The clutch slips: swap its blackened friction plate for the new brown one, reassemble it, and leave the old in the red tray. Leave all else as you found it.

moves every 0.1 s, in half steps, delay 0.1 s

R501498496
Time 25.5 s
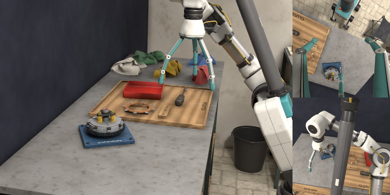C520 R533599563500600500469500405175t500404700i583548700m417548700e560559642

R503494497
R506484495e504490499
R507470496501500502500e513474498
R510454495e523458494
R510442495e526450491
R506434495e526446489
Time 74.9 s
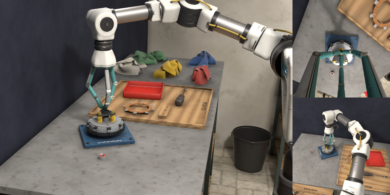C520 R462628576500600500600500507005t500491699i508504698m492505699e537552623

R504498495500350500500
R504498495500352500500
R504498495500352500500
R504498495500352500500e496514501
R503500497500352500500
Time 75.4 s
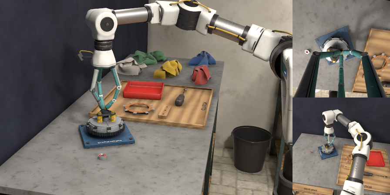C520 R461628576500600500539500592005t500492698i508505698m492505699e537555624

R503498497500352500500
R503500497500352500500
R503500497500352500500
R503500497500352500500
R502498499500350500500e498512501
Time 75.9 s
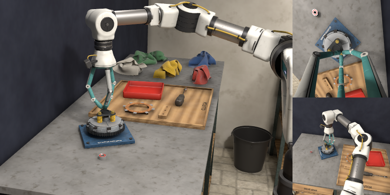C520 R462628575500600500436500577005t500492698i507505698m491505699e536557625

R502498499500350500500
R502500499500352500500
R502500499500360500500
R501500498500400500500
hold
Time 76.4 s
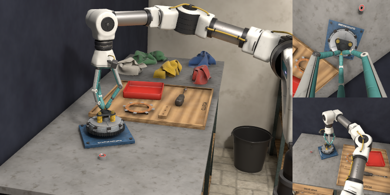C520 R462628575500600500402500480005t500492698i507505698m491504699e536559626

hold
hold
hold
R501496498t500508498i491495497m512492495
R501490498502508501500t500503499i497498499m504497498
R501486496502546501500t500499500i500501500m499500500
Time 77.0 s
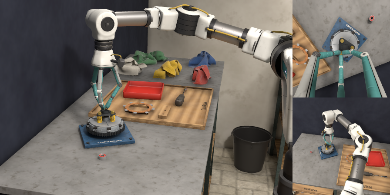C520 R462628575500600500406500467006t500491699i507505698m491504699e536559625

R503480497500590500500i501501500m499501500
R503482497500624500500t500499500i501501500m499501500e502486494
R502490499500636500500t500498500i502501500m498502500e502484494
R501496498500640500500t500497500i503501500
R501498498500640500500t500497500
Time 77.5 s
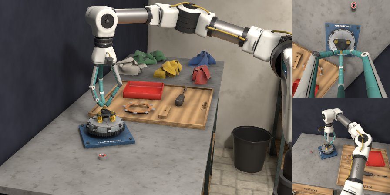C520 R462626575500600500407500537011t500489699i509506698m489506699e537556624

R502498499500640500500i502501501
R502498499500640500500t500499501i502500501
R503498497500640500500i501500501
R501496496500640500500
R503498497500638500500e501490496
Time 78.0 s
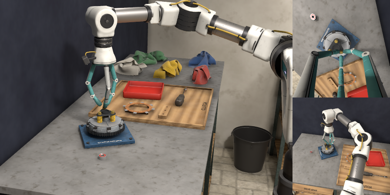C520 R462626575500600499485501599015t500486700i512507700m488507699e537555624

R502498499502638501500
R503498497502640501500
R502500499500640500500
R501506496500640500500
R501512498500632500500e502492494
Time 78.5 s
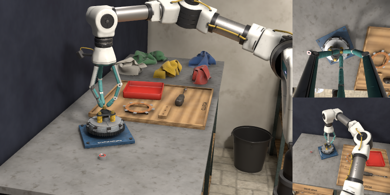C520 R462626575500600500577500563015t500486700i512507700m488507699e538552624

R501512496500594500500e502494494
Re497498495
R502502499500516500500
hold
R502498499
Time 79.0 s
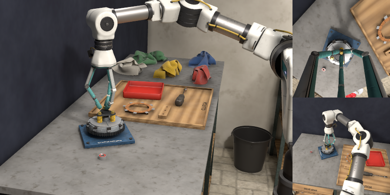C520 R462628575500600500599500516015t500486700i512507700m488507699e538550623

Rt500503500i497498500m502499500
R501500496t500506500i495497500m504498500
R503500497i495497500
Rt500502500i499500500m504498501
R503500497502492501500t500500499m504498500
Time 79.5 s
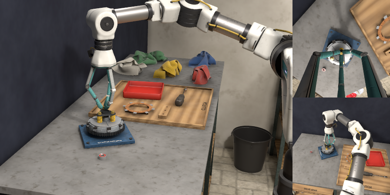C520 R462628575500600499599500516008t500490700i510505700m491505699e538551623

R503502497502454501500m504497500
R502502499500410500500t500506498i493496497m504498498
R501500498500376500500t500511497i487492495m508495496
R500500500500364500500t500515495i482488492m514493494
R501498498500360500500m515493493
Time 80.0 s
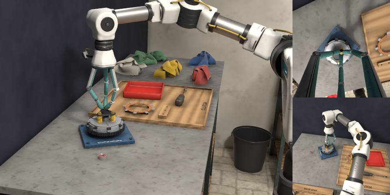C520 R462628575500600500578500563006t500491699i508507700m493503699e537553624

R502498499500360500500i485486492m516493493
R502498499500360500500
R502498499500360500500i486486493e498512501
R501500496500360500500
R501498496500360500500
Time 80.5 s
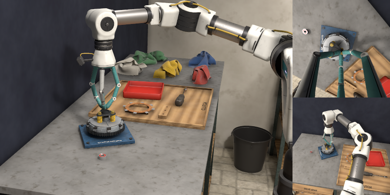C520 R462628576500600500485500599005t500492699i508506699m493504699e537556625

R501498496500360500500
R501498496500360500500
R501498496500360500500
R501498496500360500500m517493493
R501498496500360500500e496510499
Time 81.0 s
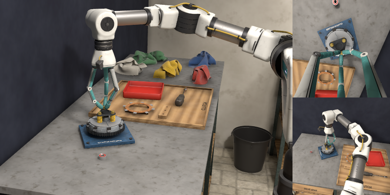C520 R462628576500600500407500538005t500492699i508505699m493504699e536558625

R502498494500368500500
R502498494500406500500
hold
R502498494500484500500
hold
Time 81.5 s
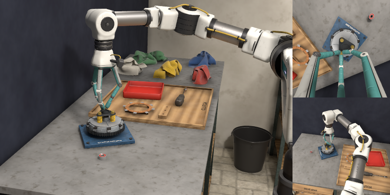C520 R462628576500600500406500467005t500491699i508505699m493504699e536559625

hold
R502496494t500510497i489490495m513495495
R502492494500508500500t500503499i496497499m504498499
R502486494500550500500t500499500i501500500m499500500
R504480495500596500500i501501500m499501500
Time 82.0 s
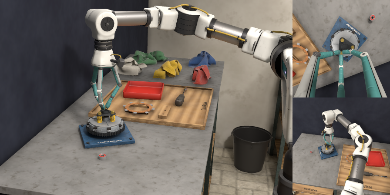C520 R462628576500600500405500468006t500490700i509505700m492504700e536559625

R503482497500632500500t500499499i502501499m499501499
R502488499500644500500t500498500i503502500m499501500e503486497
R501496498500646500500t500496500m497502500
R501496498500646500500
R503498497500646500500
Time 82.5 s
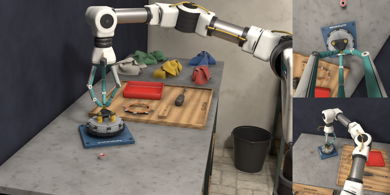C520 R462626575501600500420500560013t500487699i512507699m489506699e536556624

R502498499500648500500i501500500m499501500
R502498499500648500500
R502496499500648500500e505484497
R503498497502646501500
R502498499502646501500
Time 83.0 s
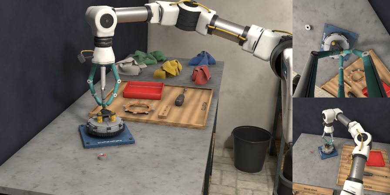C520 R462626576501600499516501599016t500486699i512507699m488507699e537553624

R503500497502646501500
R501498498500648500500
R501496496500648500500
R501496496500648500500
R503498497500646500500
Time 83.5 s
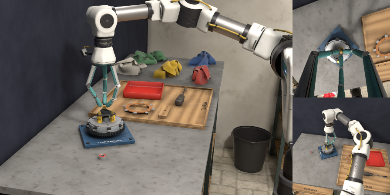C520 R462625575500600500595500531016t500486699i512507699m488507699e538550623

R502500499502646501500e503484490
R502506499502646501500
R501512496502640501500
R503514497500600500500
hold
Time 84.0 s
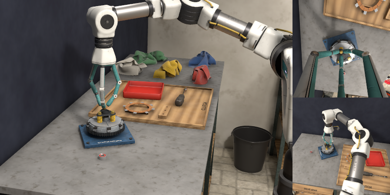C520 R462627575500600500574500432016t500486699i512507699m488507699e538547622

hold
R502498499500504500500
hold
hold
Rt500502500i498499500m502499500
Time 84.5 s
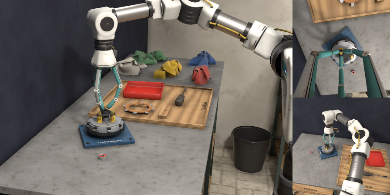C520 R462628575500600500563500423016t500486699i512507699m488507699e538547622

R501500498t500504500i496498500m504498500
Rt500504500i496498500m504498500
R502500499500492500500t500504500i496498500m504498500
R503500497500452500500t500499500i499500500m503497500
R503498497500408500500t500501500i498499499m501499500
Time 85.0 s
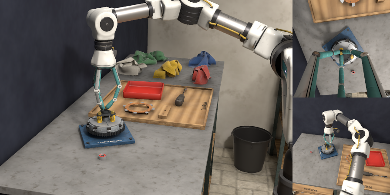C520 R462628575500600500569500427008t500489700i509506700m492505700e538548622

R503500497500374500500t500506498i493495497m507497497
R501500498500362500500t500512496i488492495m512496495
R502498499500358500500t500514495i485489494m515494494e497514503
R502498499500358500500i486489493
R503498497499356502500t500512496
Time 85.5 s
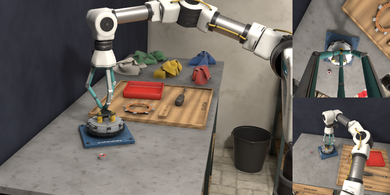C520 R462628576500600500599500517005t500490699i507505699m493504699e538551623

R501498496499356502500
R501498496500356500500
R501498498500358500500
R501498496500358500500
R502498499499358502500
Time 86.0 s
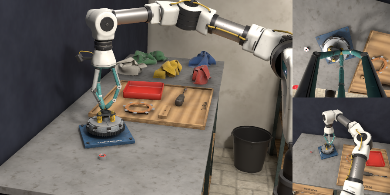C520 R462628575500600500533500594005t500491699i508505699m493505699e537555624

R501498496500358500500e496514499
R501498496500358500500
R501498496500358500500
R501498496500358500500
R501498496500358500500t500510496m514491494
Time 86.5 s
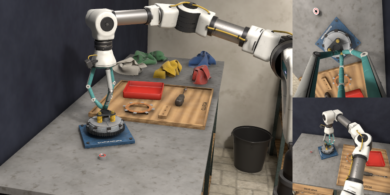C520 R462628576500600500434500575005t500491699i508505699m493505699e536557625

R501498496500364500500
R501498496500404500500
R503498497500450500500
R504498495500484500500
hold
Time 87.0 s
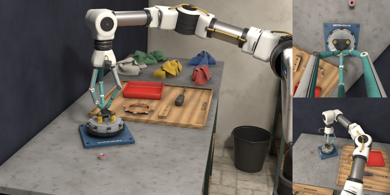C520 R462628576500600500402500522005t500491699i508505699m493505699e536559625

hold
R502498494500484500500t500508497i489493495m511494495e501500498
R502498494500470500500t500503499i496498499m504498499
R502496494500466500500t500499500i501500500m499500500
R503494497500480500500t500499500i501500500m499501500
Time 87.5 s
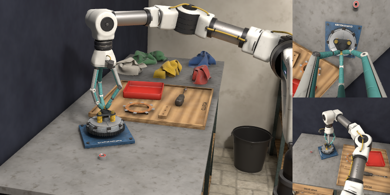C520 R462628575500600500400500508007t500490699i508505699m492506699e536558625

R503490497500532500500t500498500i502501500m499501500
R502484499500590500500t500498500i503501500m499501500
R502480499500630500500i502501500
R501480498500646500500m500500499e504482495
R501484498500650500500t500499500m499500500
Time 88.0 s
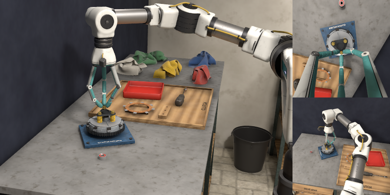C520 R462626575500600500422501562012t500488699i511506699m490507699e536556624

R501486498500650500500i501501500m498500500
R501492496500650500500t500499500
R500494492502650501500
R499498487502650501500t500499500
R499498483500650500500e495486482
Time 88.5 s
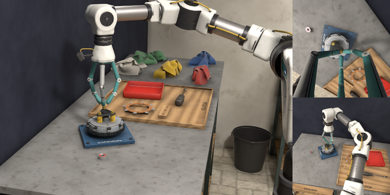C520 R461624575500600500521500598015t500486699i512507699m488507699e537553623

R498498479500650500500
R496496476500650500500
R496498472500650500500
R496498470500650500500
R495498474502652501500
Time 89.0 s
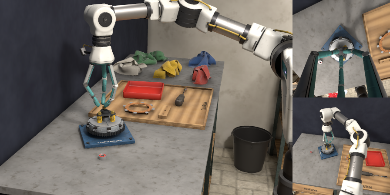C520 R460624570500600500597500524015t500486699i512507699m488507699e536550618

R495496474502652501500
R495498476500650500500e496488472
R496498476500650500500e497488474
R499498483500650500500
R499498487500650500500
